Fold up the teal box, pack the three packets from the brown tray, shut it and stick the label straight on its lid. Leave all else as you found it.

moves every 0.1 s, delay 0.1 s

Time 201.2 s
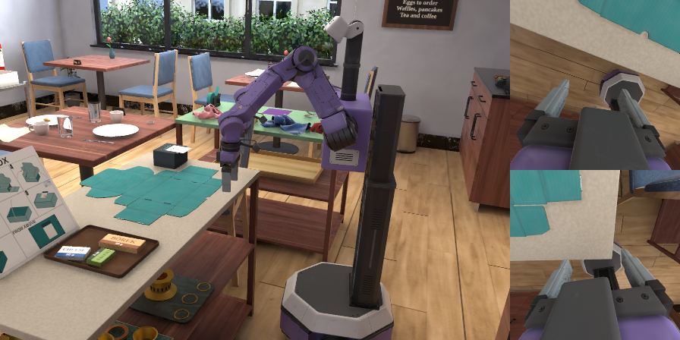C522 R489659709500600500519500598094e539580772 L480659609500600500519500598094e538555644

hold
R500497500 L500497500
R500491500e500491500 L500491500e500491500
R500481500e500482500 L500481500e500482500
R500471500e501473500 L500471500e501473500
R501466500e501469500 L500466500e502470500
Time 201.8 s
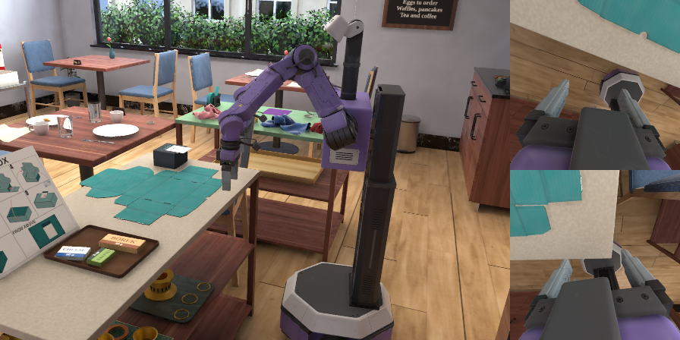C522 R489657709500600500519500598094e539578772 L479657609500600500519500598094e538553644

R501466500e501469500 L500466500e503469500
R500469500e501470500 L500468500e501470500
R500472500e500471500 L500472500e500471500
R500477500e498474500 L500477500e497473500
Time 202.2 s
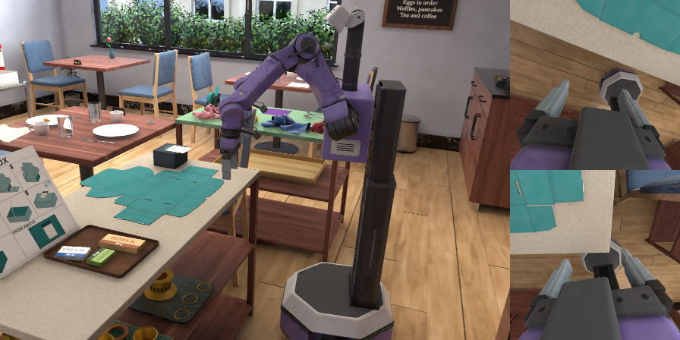C522 R489647709500600500519500598094e539569772 L480647609500600500519500598094e539544644

Re498482500 Le496481500
R500493500
hold
hold
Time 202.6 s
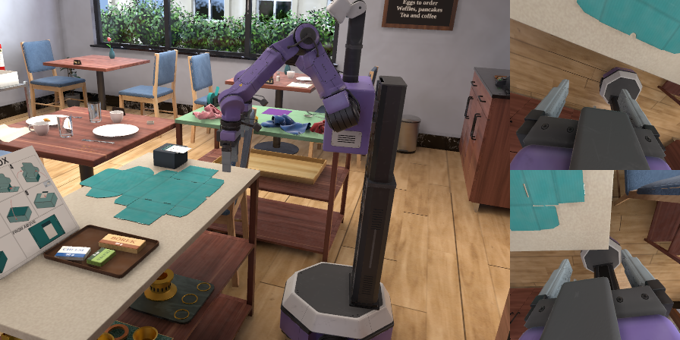C522 R489641709500600500519500598094e539562772 L480641609500600500519500598094e538537644

hold
hold
hold
B500500504
B500500511
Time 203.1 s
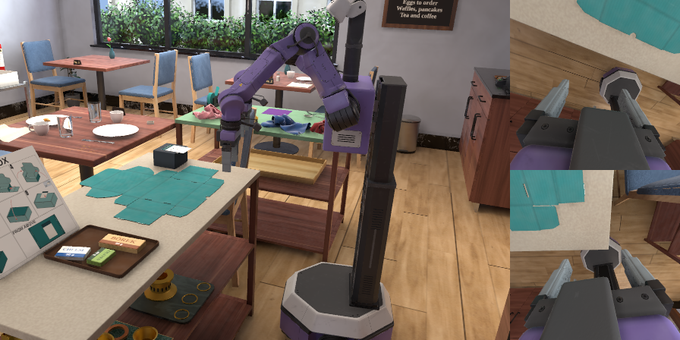C522 R489641709500600500519500598094e539562772 L480641609500600500519500598094e538537644

B500500521
L501500499 B500500530
B500500539
R500500498 B500500547
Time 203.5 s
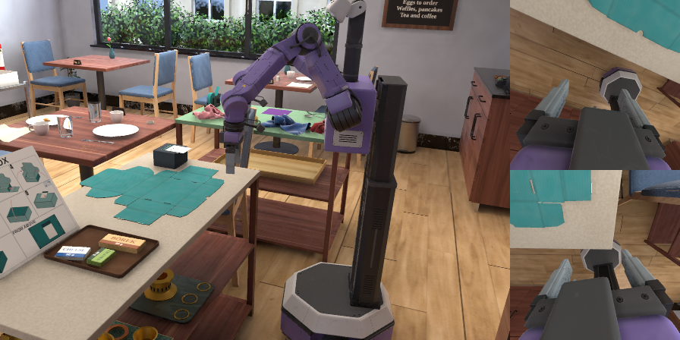C522 R488641703500600500514500599094e535562769 L483641603500600500515500599094e540537641

B500500554
L501500499 B500500561
B500500567
B500500573
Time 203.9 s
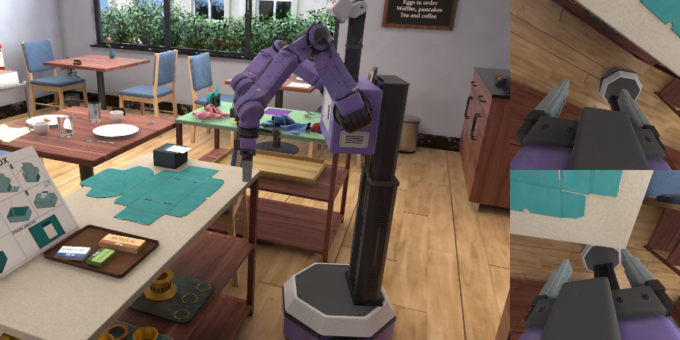C522 R487641686500600500500500600094e524562758 L497641587500600500500500600094e547537632

L501499499 B500500578
B500500583
B500500586
B500500588
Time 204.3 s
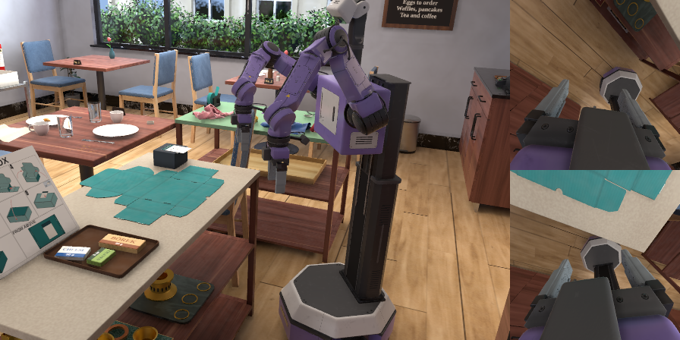C522 R489641661500600500479500598094e511562739 L520641566500600500479500598094e560537621

R501499499 B500500590
L501500500 B500500591
B500500591
B500500590
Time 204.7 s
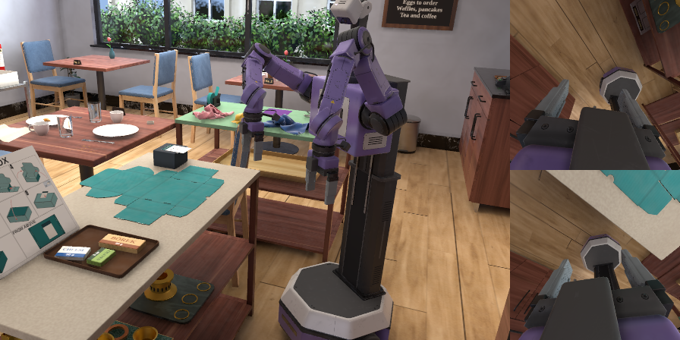C522 R499641634500600500456500590094e501562714 L552641549500600501456500590094e578537613

B500500588
R500500501 B500500586
B500500582
B500500577
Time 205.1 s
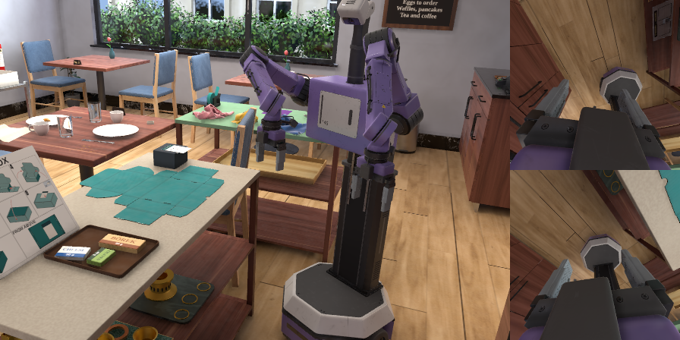C522 R515641610500600500435500576094e497562688 L587641541500600501435500576094e597537608

B500500571
L499499500 B500500565
B500500559
R499500501 B500500552
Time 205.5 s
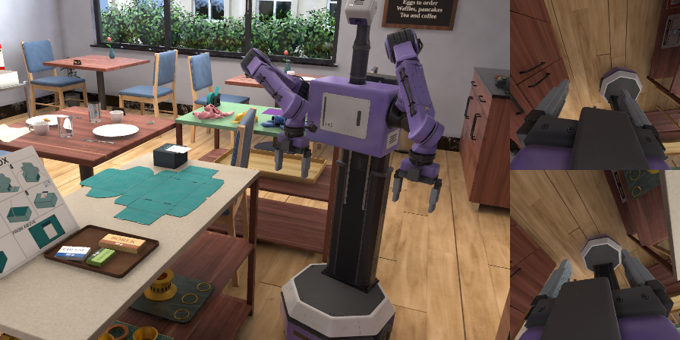C522 R533641594500600500421500562094e499562667 L617641541500600501421499562094e613537608

L499500500 B500500544
B500500536
L498500501 B500500527
B500500518
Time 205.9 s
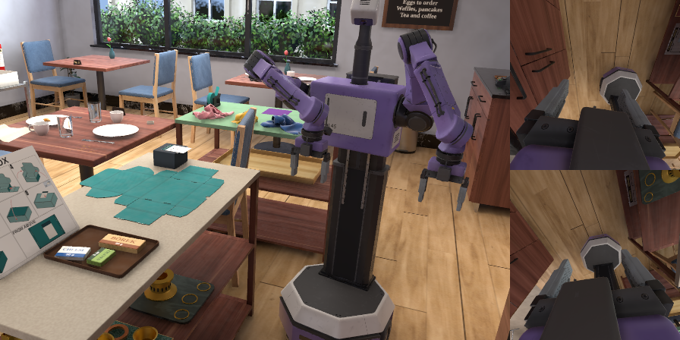C522 R545641585500600500414500551094e502562654 L636641543500600501414499551094e622537610

B500500509
R498500501 L498499500 B503500503
B510500500
L499500499 B521500499
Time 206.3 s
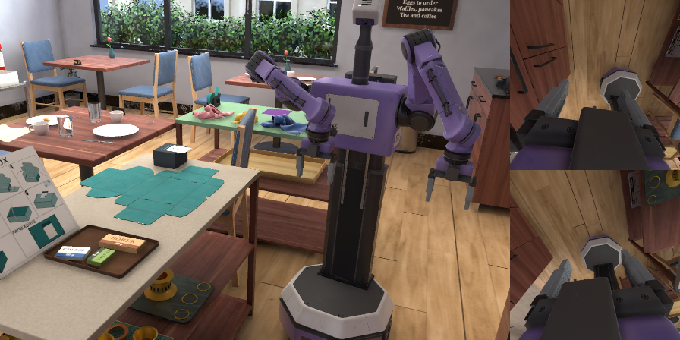C522 R548641583500600500412500548094e503562650 L640641545500600500412500548094e625537611

B531500499
B541500500
B550500500
R500500499 B558500500
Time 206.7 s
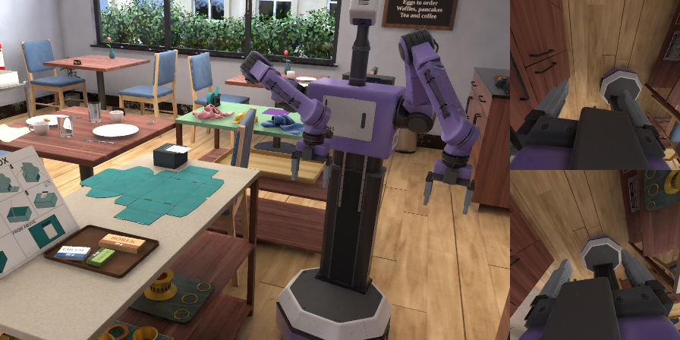C522 R543641574500600500412500548094e498562641 L635641535500600500412500548094e619537601

B564500500
B569500500
B572500501
B575500501
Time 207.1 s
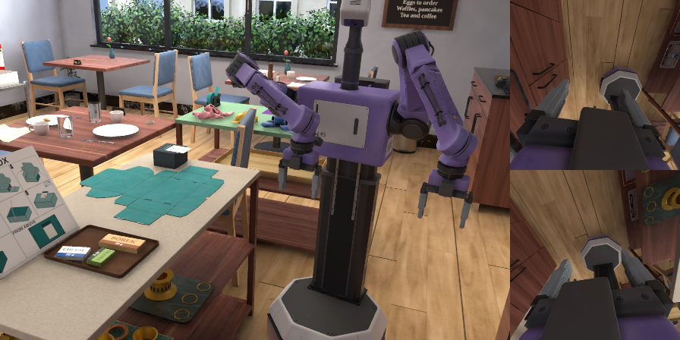C522 R531641552500600500412500548094e486562619 L623641513500600500412500548094e608537579

B576500501
B575500500
B572500500
B568500500
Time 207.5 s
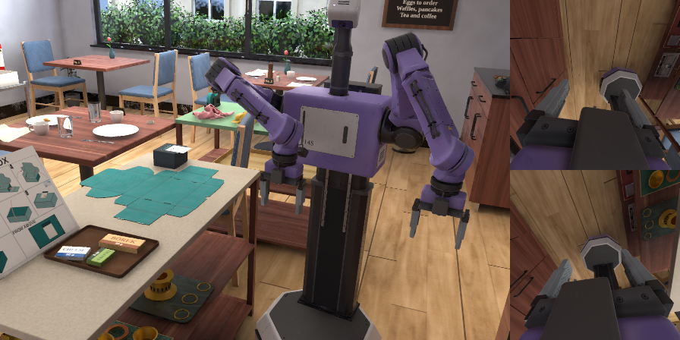C522 R517641526500600500412500548094e472562593 L609641487500600501412500548094e594537553

B564500501
B557500501
B549500500
B540500500
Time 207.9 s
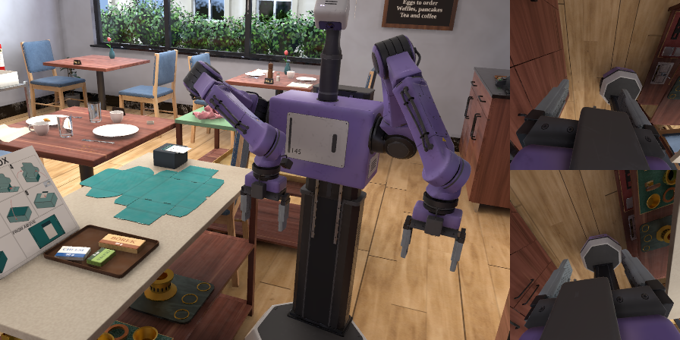C522 R505641503500600500412500548094e459562570 L597641464500600501412500548094e581537531

B531500500
B521500500
hold
B502500497
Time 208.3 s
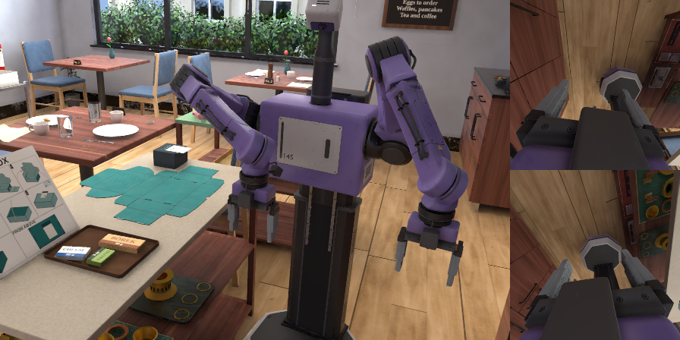C522 R498641491500600500412500548094e453562558 L590641452500600501412500548094e575537519

B499500492
B499500483
B499500475
R498501499 L497500499 B498500467
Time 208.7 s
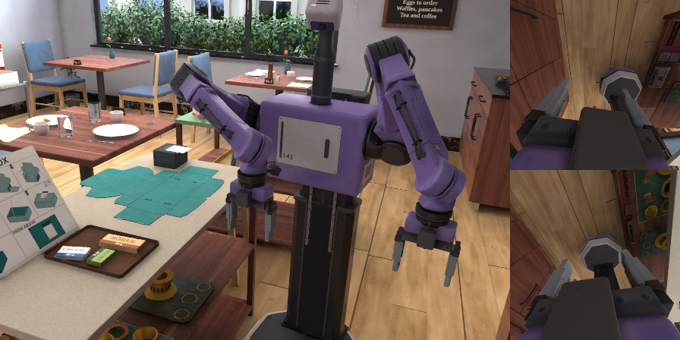C522 R497640493500600500413500550094e452562560 L588641452500600500413500550094e573537518

B498500460
B497500452
R500499502 B498500445
R499500501 L499500500 B497500439
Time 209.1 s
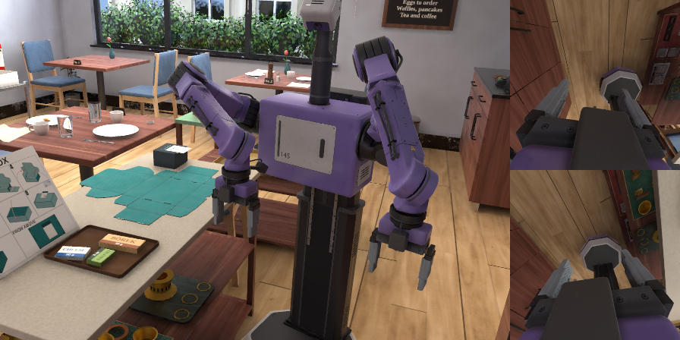C522 R486641500500600500419500558094e450562572 L572641450500600501419500559094e566537517

B497500434
B496500429
B496500424
R500499502 L500499501 B496500419
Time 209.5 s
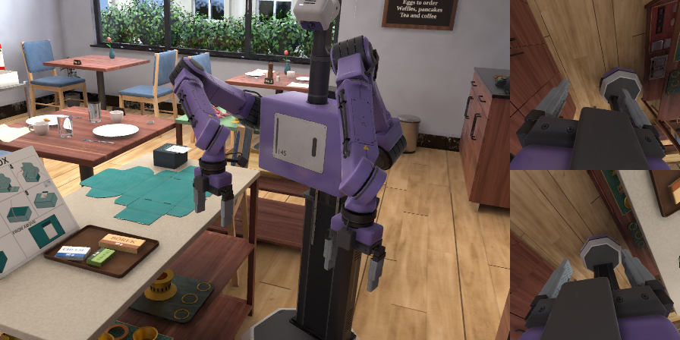C522 R471641514500600500431500572094e448562592 L547641449500600501431500572094e552537517

B496500415
B496500412
B496500410
L500500501 B495500409
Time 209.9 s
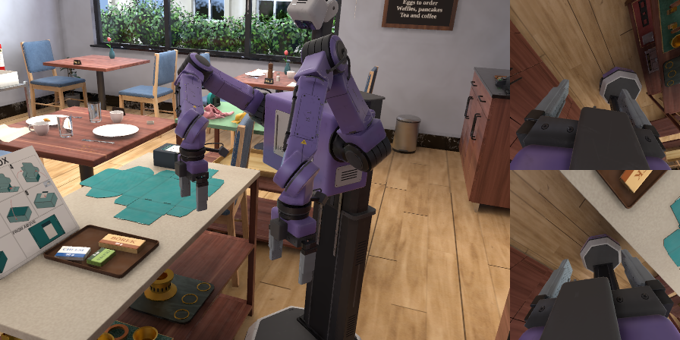C522 R455641537500600500449500586094e451562617 L515641456500600501449500586094e536537521

B495500408
B495500407
B496500407
B496500409
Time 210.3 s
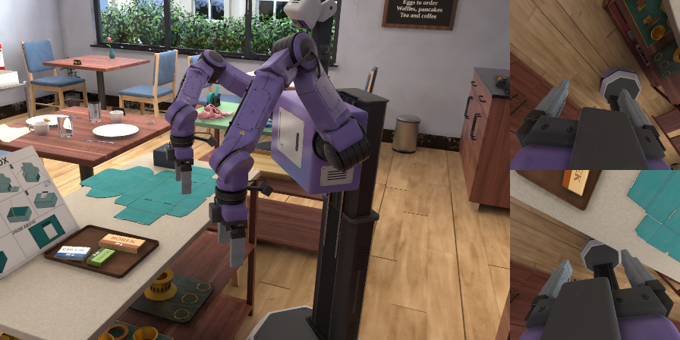C522 R445641565500600500472500596094e461562644 L482641472500600501472500596094e519537530

B496500411
B495500414
B495500417
B496500421
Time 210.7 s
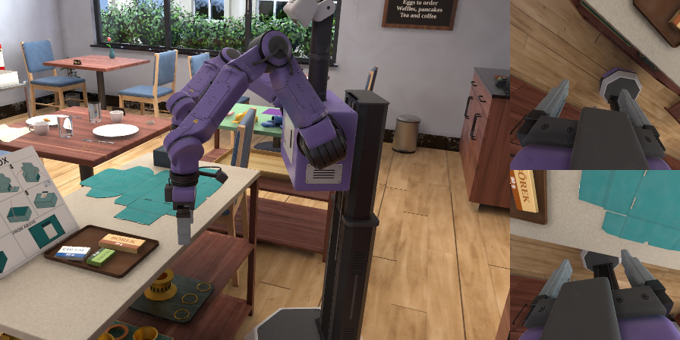C522 R442641594500600500496500600094e477562667 L455641495501600500496500600094e505537541

B496500426
B496500431
L500500499 B497500437
R500500499 B498500443
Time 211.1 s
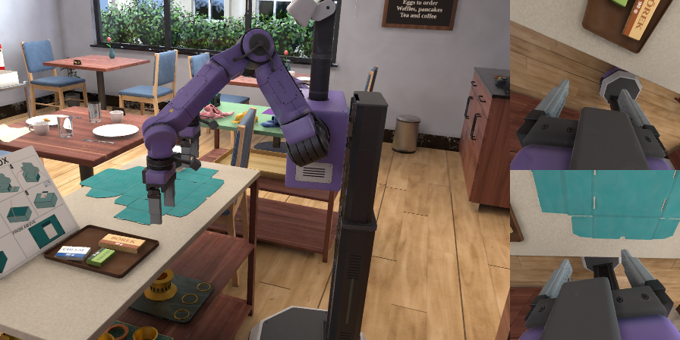C522 R445641618500600500517500599094e494562682 L438641518501600500517500599094e496537554

R500500499 B497500450
L500500499 B497500457
B498500464
B499500472
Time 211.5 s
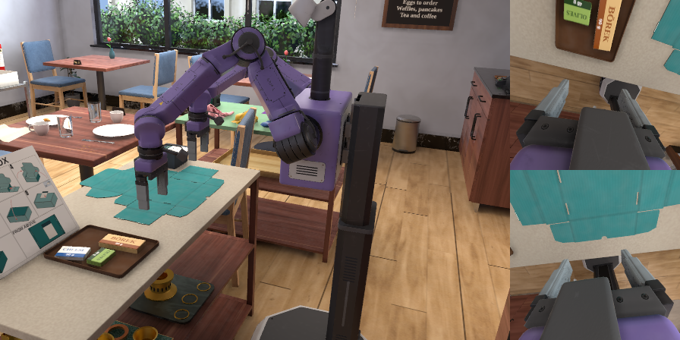C522 R450641634500600500531500595094e508562691 L429641537501600500531500595094e491537563

L500500499 B499500480
R499500499 B499500488
L500500498
hold
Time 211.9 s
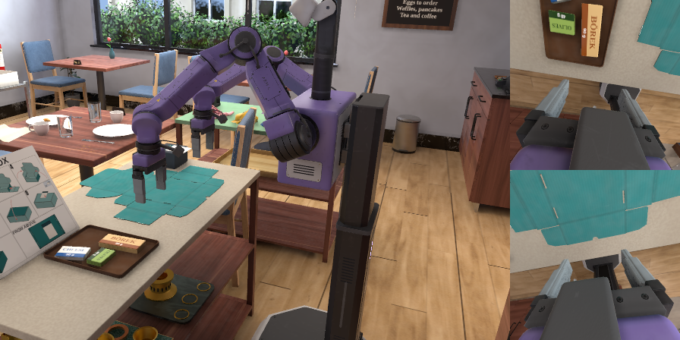C522 R453641641500600500537500593094e514562694 L426641545501600500537500593094e490537568

hold
hold
R500500500
hold
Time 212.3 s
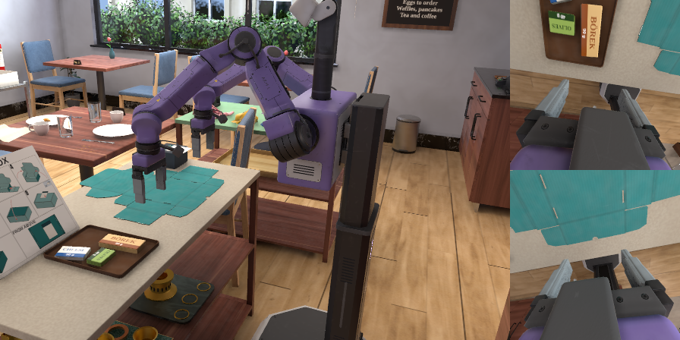C522 R453641641500600500537500593094e514562693 L426641545501600500537500593094e490537568

hold
Le500498495
Le500493479
Le501489462
Le501488448
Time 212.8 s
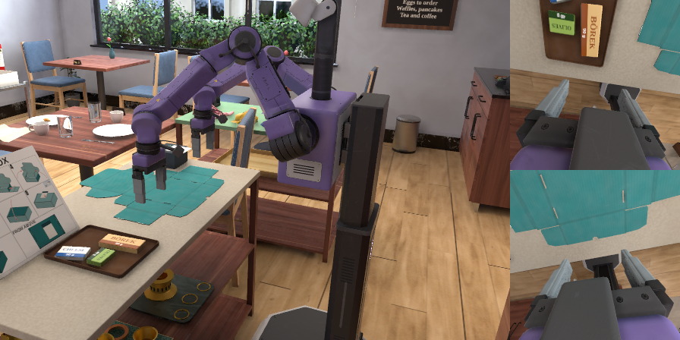C522 R453641641500600500537500593094e514562693 L426641545501600500537500593094e490536566

Le501491442
Le500495440
Le499499440
Le499504440
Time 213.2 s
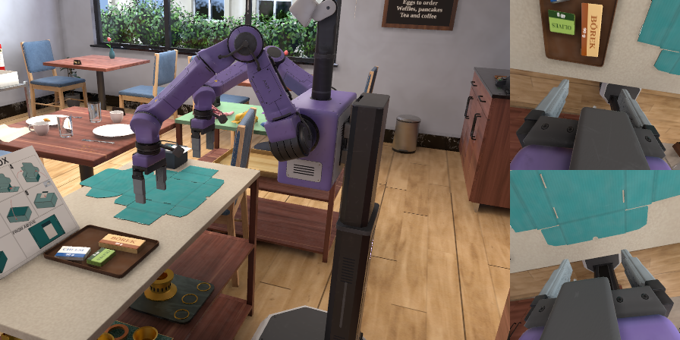C522 R453641640500600500537500593094e514562693 L426641544501600500537500593094e490533550

L500499501e498508440
Le498514439
Le497519439
Le496525439
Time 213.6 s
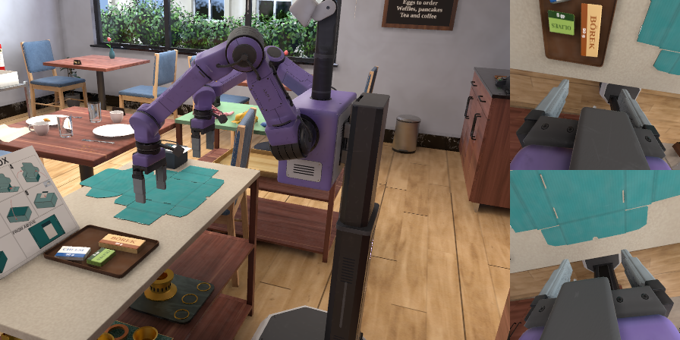C522 R453641640500600500537500593094e514562693 L426641544501600500537500593094e491535531

Le495529441
L499500500e496525456
hold
hold
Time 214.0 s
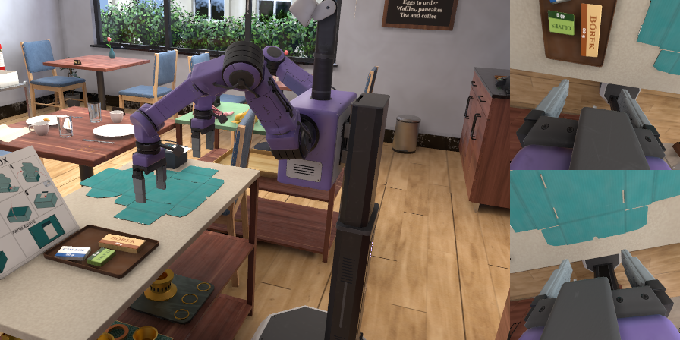C522 R453641640500600500537500593094e514562693 L426641544501600500537500593094e490543513

hold
hold
hold
hold
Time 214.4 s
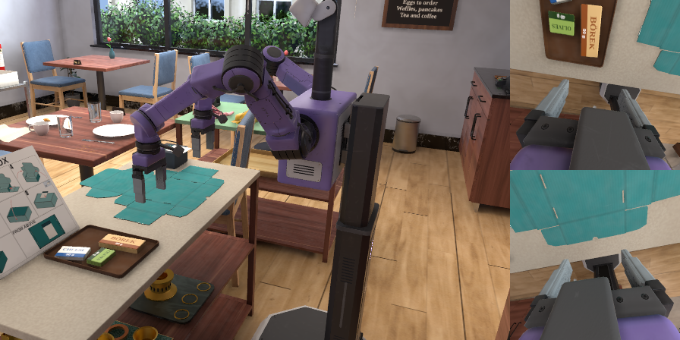C522 R453641641500600500537500593094e514562693 L426641545501600500537500593094e490544511

R500500500
R498501501500501501500
R495502502501502504500
R489504503502503507500
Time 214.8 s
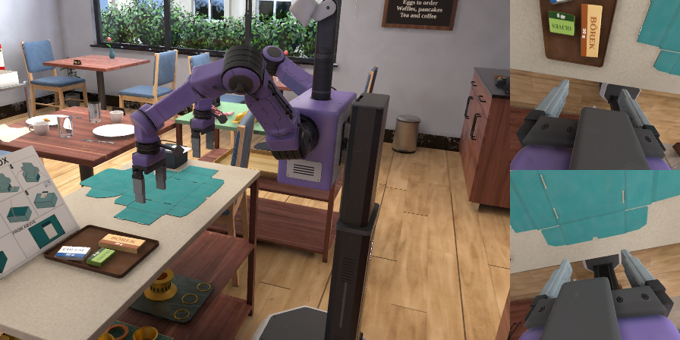C522 R453641641500600500537500593094e514562693 L426641544501600500537500593094e490544511

R483506504503504511500
R476507504503505515500
R470507504502507519500e499505504
R465505503500507523500
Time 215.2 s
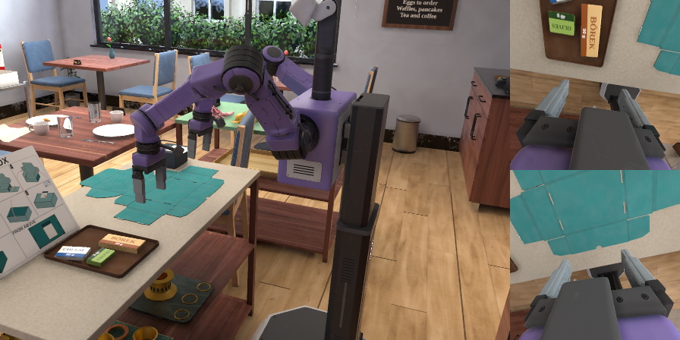C522 R448643641488599503541502591094e514562693 L426641544501600500537500593094e490544511

R460502500497508527500
R455497495494507530500
R452491490489506533500
R451482484485504535500
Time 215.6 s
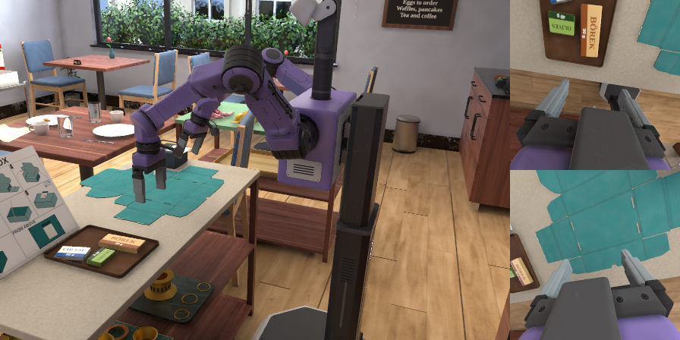C522 R435643641462592501546518587094e513564695 L426641545501600500537500593094e490544511

R453473478479501535500e504511514
R458464472474496535500e505512516
R465457468470492533500e507513519
R476452465468487530500e509514521
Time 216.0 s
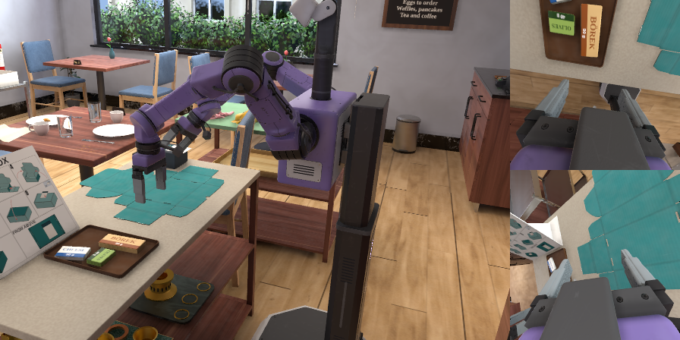C522 R421636634432571483535552578094e514567698 L426641544501600500537500593094e490545511

R488450465467482524500e511515523
R503454467469477518500e513516524
R518462471472472511500e514517525
R532475477478470504500e515518525
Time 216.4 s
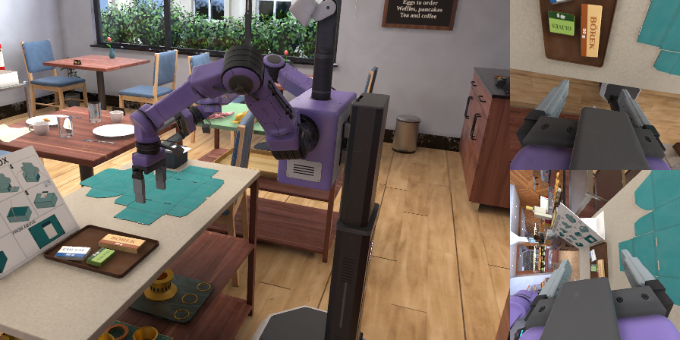C522 R417621623424541450506581558094e516571704 L426641544501600500537500593094e490544511

R542490484484469497500e516519524
R550508493492469490500e517519523
R553524504500472485500e517520522
R554537516508475481500e517517520
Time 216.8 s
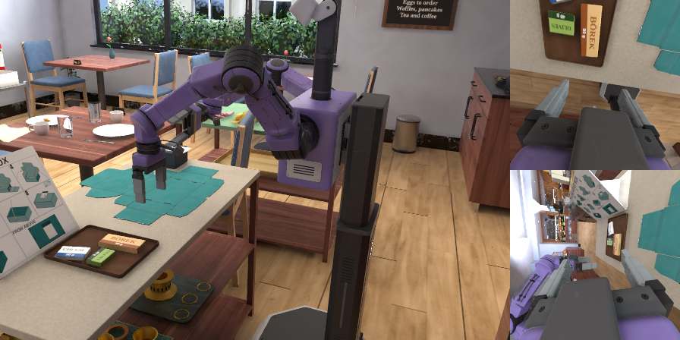C522 R430618618446532423492590543094e521576712 L426641544501600500537500593094e490545511

R551547529515481478500e517515518
R547554541521486476500e516515516
R541556551525492476500e517513515
R535555558527497477500e515512513
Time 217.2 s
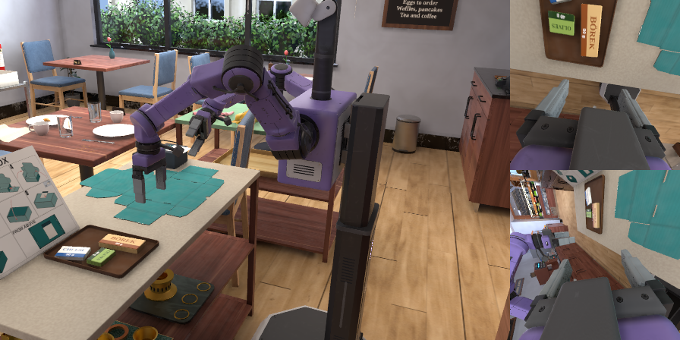C522 R445631627471553420501583555094e526581718 L426641544501600500537500593094e490544511

R529551563529502479500e514510511
R523547565529506482500e513510510
R518540564528508485500e513508509
R514533560525509488500e511505507
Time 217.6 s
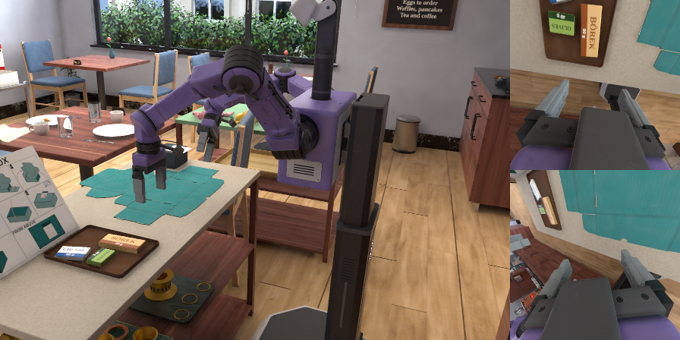C522 R453647646484579441517561577094e531585722 L426641544501600500537500593094e490544511

R511525553522509490500e508505505
R508519544518508493500e506505504
R505513534514507495500e505503503
R503508523510505497500e503502502
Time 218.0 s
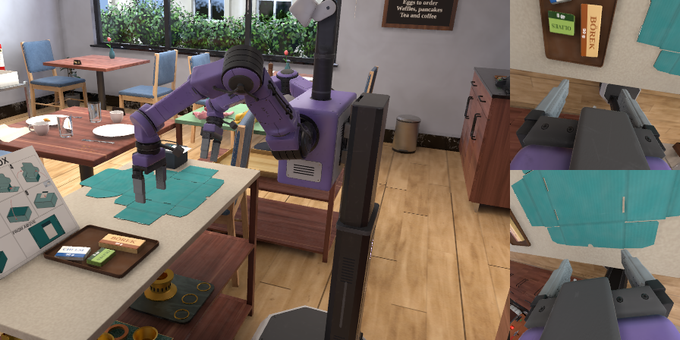C522 R456655662488591461529540587094e534587724 L426641544501600500537500593094e490545511

R502504513e502500501
hold
hold
hold
